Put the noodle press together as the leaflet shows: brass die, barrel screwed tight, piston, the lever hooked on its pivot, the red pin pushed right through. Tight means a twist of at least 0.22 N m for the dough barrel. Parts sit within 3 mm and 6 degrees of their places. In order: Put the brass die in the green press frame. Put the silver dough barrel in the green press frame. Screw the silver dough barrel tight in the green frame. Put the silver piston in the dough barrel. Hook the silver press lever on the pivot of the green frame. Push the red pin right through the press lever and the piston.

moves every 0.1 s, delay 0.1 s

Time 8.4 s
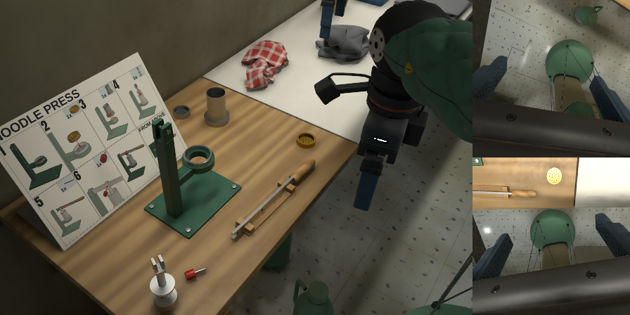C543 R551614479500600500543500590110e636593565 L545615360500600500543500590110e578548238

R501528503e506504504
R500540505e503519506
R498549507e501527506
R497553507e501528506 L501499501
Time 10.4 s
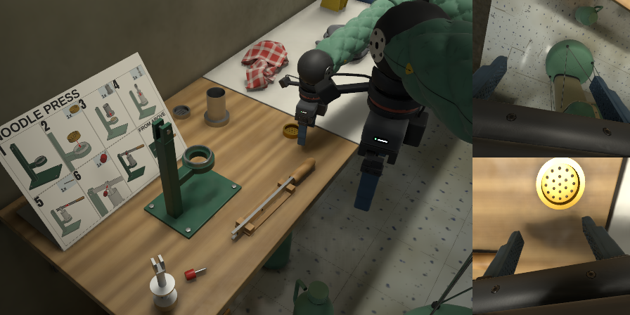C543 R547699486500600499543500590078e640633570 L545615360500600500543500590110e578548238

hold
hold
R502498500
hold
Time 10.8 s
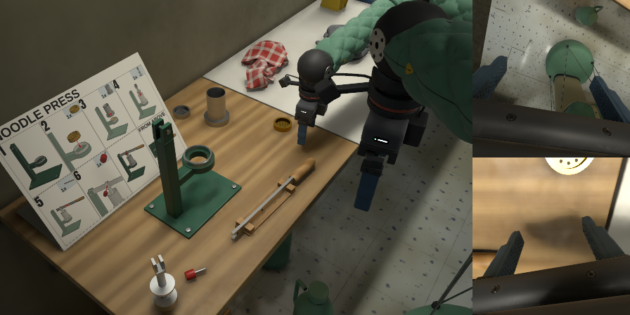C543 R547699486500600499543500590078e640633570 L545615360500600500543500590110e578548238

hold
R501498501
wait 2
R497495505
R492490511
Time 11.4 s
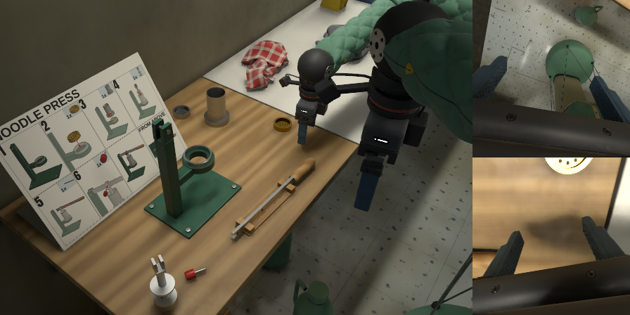C543 R546698487500600499543500590078e641632570 L545615360500600500543500590110e578548238

R485484520
R479480527
R477481530
R478488528
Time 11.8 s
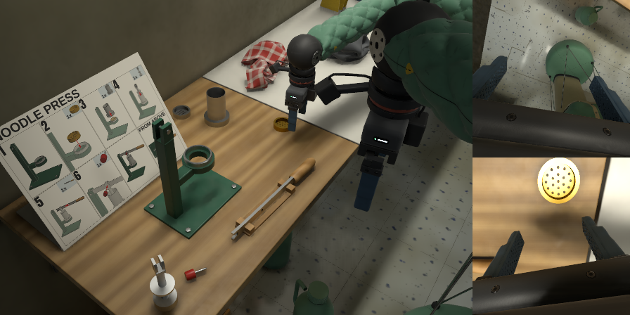C543 R538691497501600499543501590078e641629570 L545615360500600500543500590110e578548238

R483503522501500501500
R488517515
R495520508e494507497
R499516503
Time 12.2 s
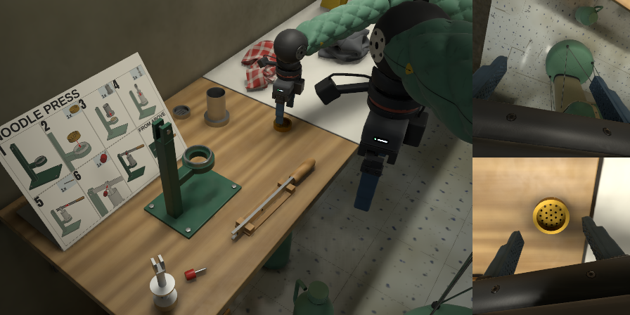C543 R532696504500600500543500590078e640631570 L545615360500600500543500590110e578548238

R501508500 L502498500
hold
hold
hold
R501505500
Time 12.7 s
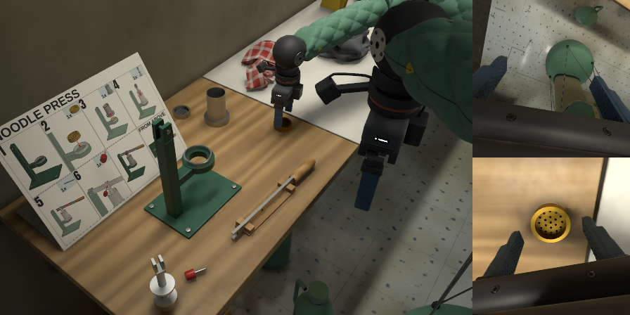C543 R532698504500600500543500590078e640632570 L545614360500600500543500590110e578548238

R501511500
R501511500
R501505501500500500500
R501501501
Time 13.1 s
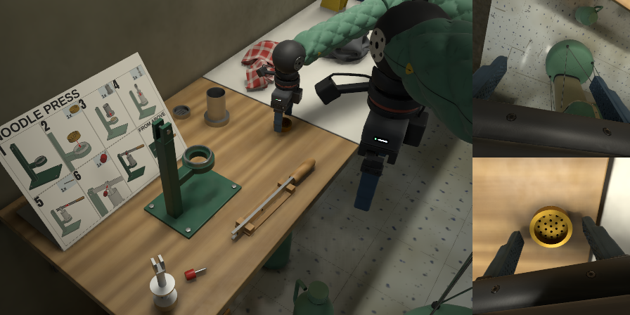C543 R532703504500600500543500590078e639634570 L545615360500600500543500590110e578548238

hold
R501499500500500500467
hold
hold
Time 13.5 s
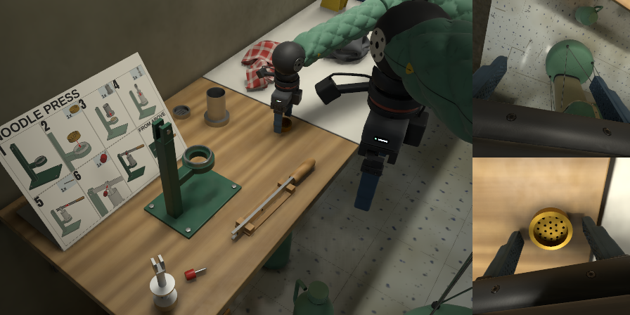C543 R532703504500600500543500590070e639634570 L545615360500600500543500590110e578548238

hold
hold
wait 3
R501491500
R500484499
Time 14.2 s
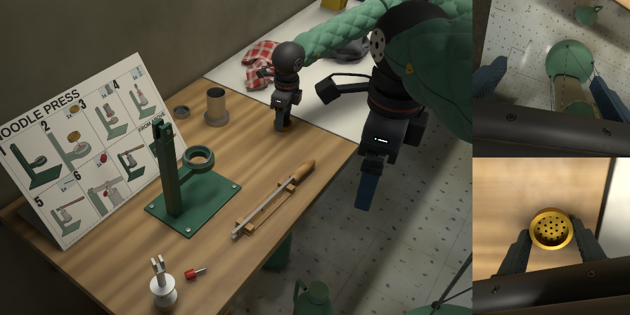C543 R532702504500600500543500590054e639633570 L545615360500600500543500590110e578548238

R494478492500498500500
R487477483500496500500
R479474474500494500500
R474472468500493500500
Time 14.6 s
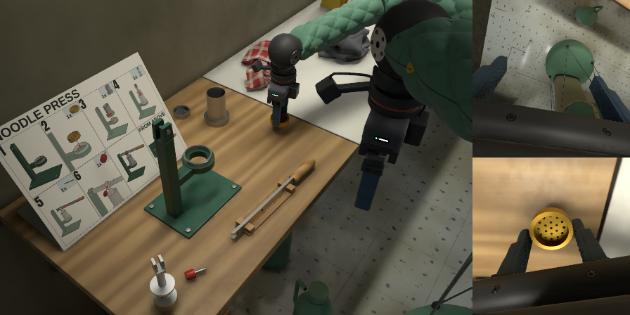C543 R526693498500600500538500592054e632630567 L546614360500600500543500590110e578548238

R471470465500492500500
R471472465500492500500e458487476
R472473465500492501500
R472472466500491501500
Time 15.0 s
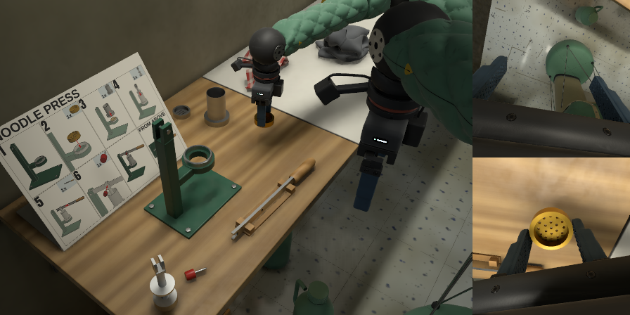C543 R513682483501600500527500596054e615624558 L545615360500600500543500590110e578549238

R471472465500491501500
R471473465500492501500
R472474465500492500500
R471475465500492500500
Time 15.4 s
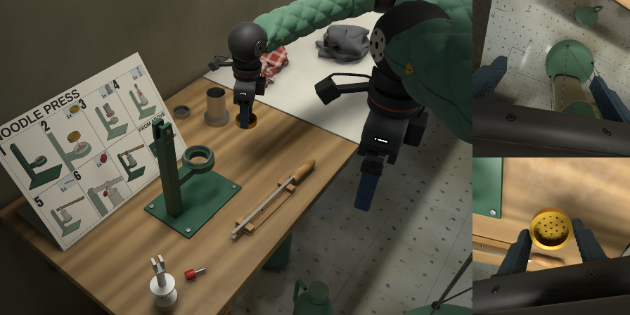C543 R500671468501600500515500599054e600619546 L545615360500600500543500590110e578548238

R470477464500492501500
R470479463499491501500
R469484462500491500500
R469489462500492500500
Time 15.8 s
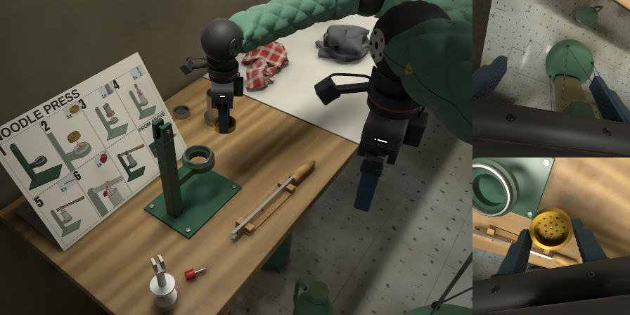C543 R486663452501600500502500600054e585616530 L545615360500600500543500590110e578548238

R470496463500493501500
R473502468500494501500
R483508480500496501500
R492510490
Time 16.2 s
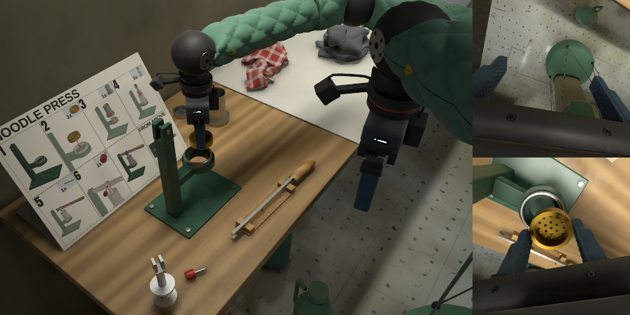C543 R475664439501600500493500600054e575616516 L545615360500600500543500590110e578548239

R499506498
hold
R502498501
hold
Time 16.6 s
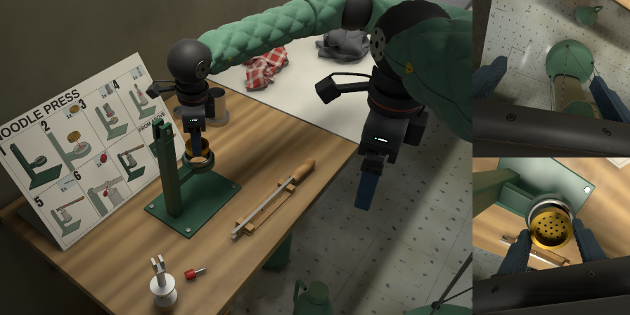C543 R474666438500600500493500600054e574617515 L546614360500600500543500590110e579548239

R501499500
R502502500
R502506500
R502508501
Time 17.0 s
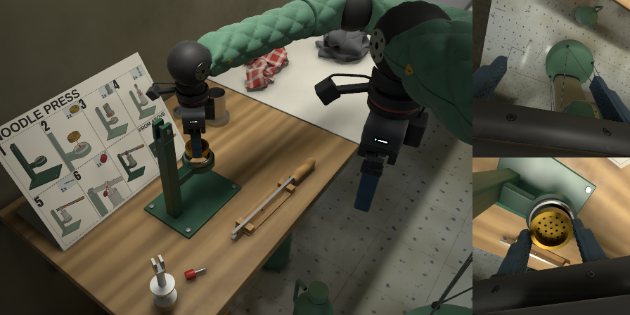C543 R474668438500600500493500600054e574618515 L545615360500600500543500590110e578548239

R502508501
R502507500
R501505500
R501502500
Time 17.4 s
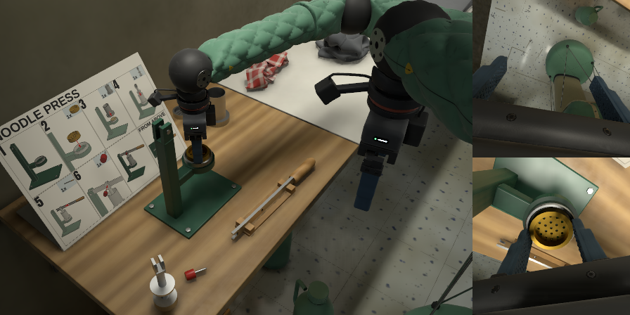C543 R474672438500600500493500600054e574620516 L545615360500600500543500590110e578548238

hold
hold
R502499501500500500518
hold
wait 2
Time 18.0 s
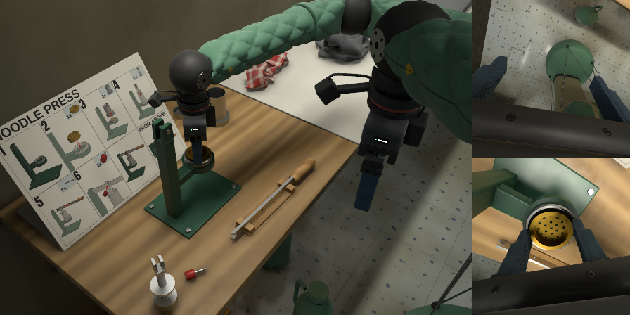C543 R474672438500600500493500600070e574620516 L545615360500600500543500590110e578548239

R501498501500500500508
R501491500
R502483502
R503481512
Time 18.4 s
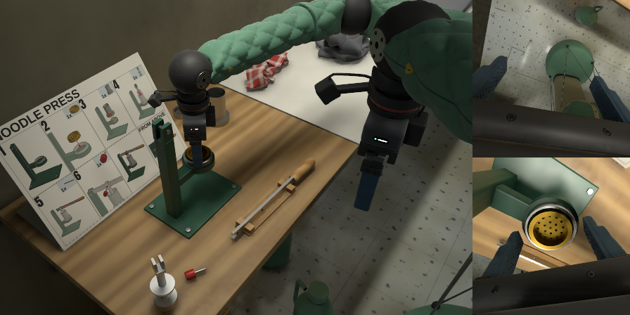C543 R474670438500600500493500600080e575618516 L545615360500600500543500590110e578548239

R504483526
R505487540e511495517
R506490550e515496522
R507495556
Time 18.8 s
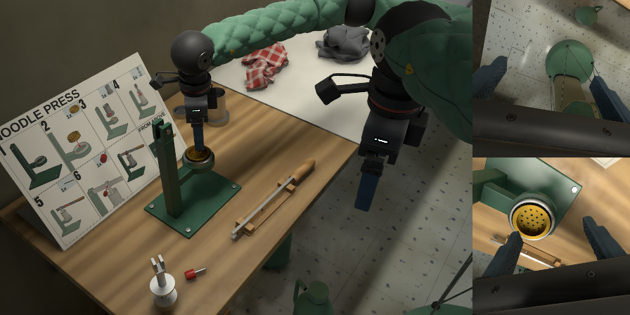C543 R475664450500600500493500600080e581615525 L545614360500600500543500590110e578547239

R508500556
R507503555
R507505555
R507506556
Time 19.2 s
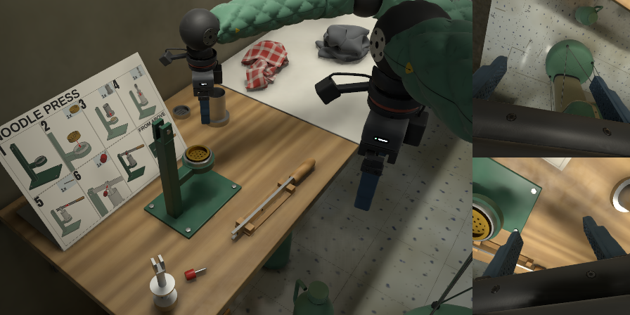C543 R478665474500600500493500600080e590616536 L545615360500600500543500590110e578548238

R507507555
R507509555
R507511555
R506513550
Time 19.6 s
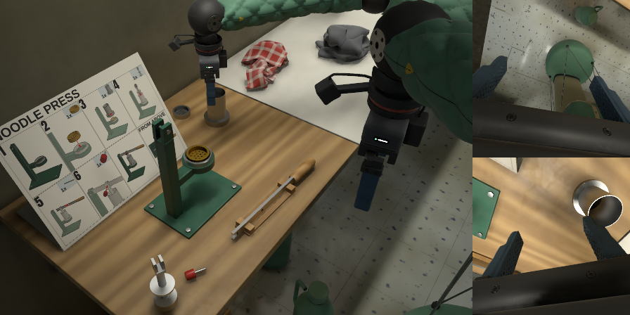C543 R481669498500600500493500600080e600619546 L545615360500600500543500590110e578548238

R506516544
R504517529
R503514513
R502508504
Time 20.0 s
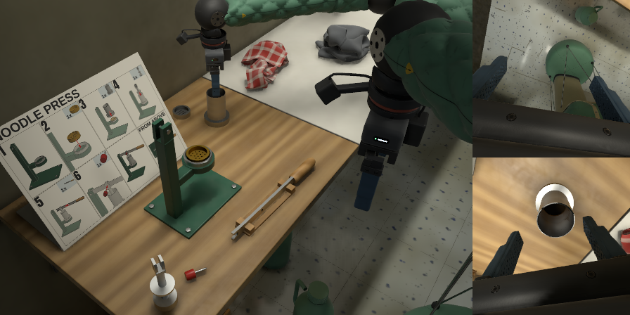C543 R482676513500600500493500600080e604623549 L545614360500600500543500590110e578548238

hold
R501499501
hold
hold
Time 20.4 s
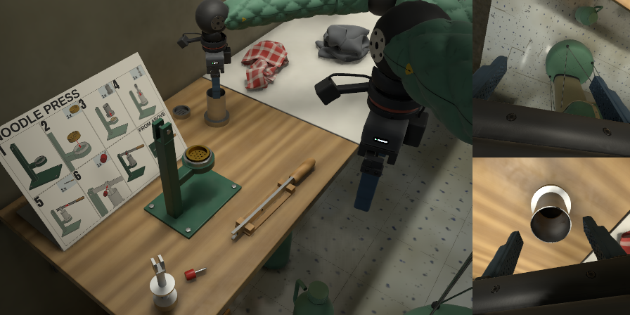C543 R482678514500600500493500600080e604623550 L545615360500600500543500590110e578548238

hold
R501505500
R501513500
R501518500
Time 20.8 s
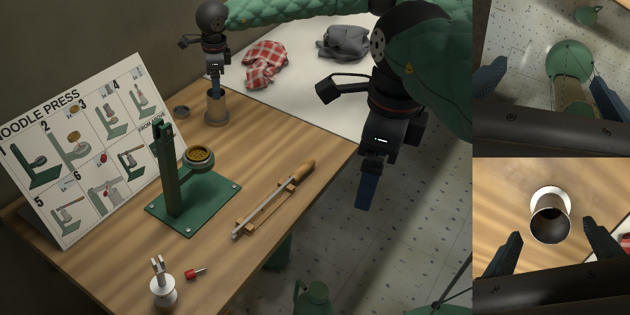C543 R482681514500600500493500600080e604625550 L545615360500600500543500590110e578548238

R502518500
R502513500
R502506501
hold
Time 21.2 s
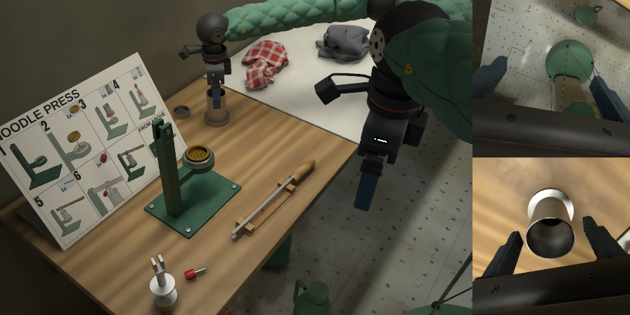C543 R482687514500600500493500600080e604627549 L545615360500600500543500590110e578548238

R501499500
R501498500500500500466
hold
hold
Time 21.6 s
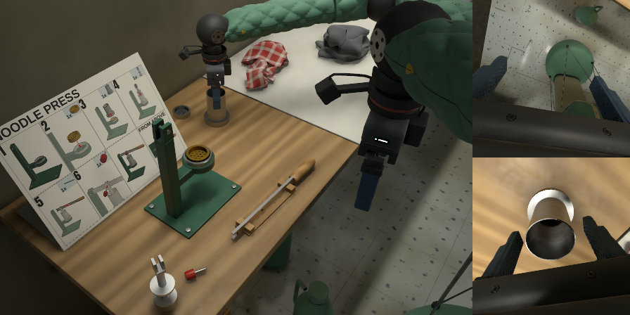C543 R482687514501600500493500600059e604627549 L545615360500600500543500590110e578548238

hold
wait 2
R501491500
R501483498
R500474489500498500500
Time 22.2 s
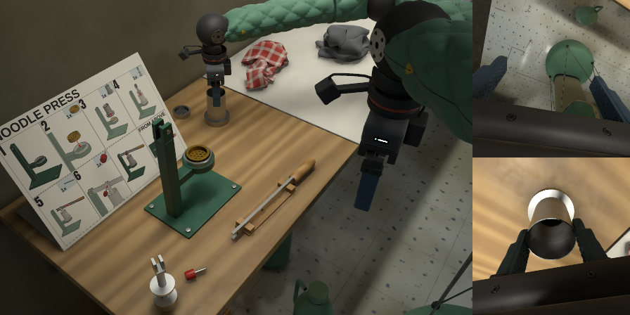C543 R482684513501600500493500600055e604626549 L545615360500600500543500590110e578548238

R500469477500497500500
R498467466500497500500e483486486
R497466461500496500500e482486483
R497466459500495500500e480487481
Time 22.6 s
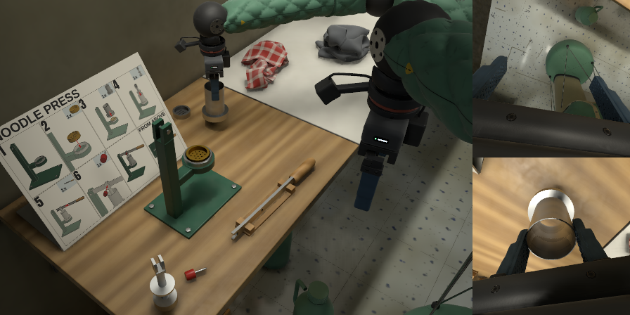C543 R481673503501600500489500599055e600620546 L545614360500600500543500590110e578548238

R497467457499495500500e479488479 Le495499506
R497467458499496500500e479487478
R498468457500496500500
R497467456500495501500
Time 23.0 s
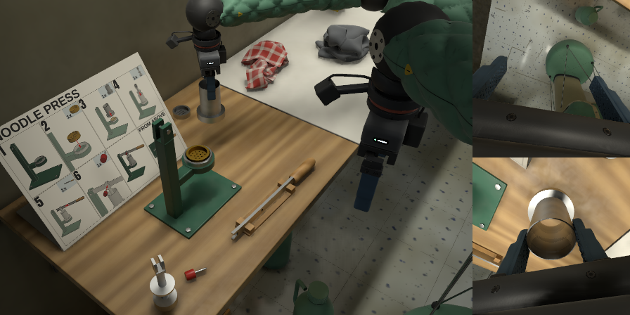C543 R479660484501600500482501598055e592613538 L545615360500600500543500590110e578548238

R497470456500495501500
R497473455500495500500
R497475452500495500500
R496482451500496500500
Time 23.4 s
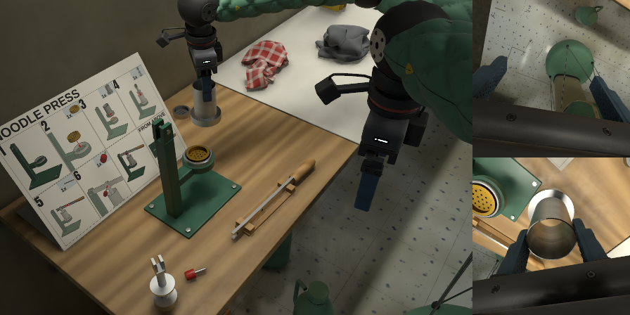C543 R477649464501600500475500597055e584607528 L545615360500600500543500590110e578548238

R496488451500496500500
R497496453499496500500
R498502458499496501500
R499508472
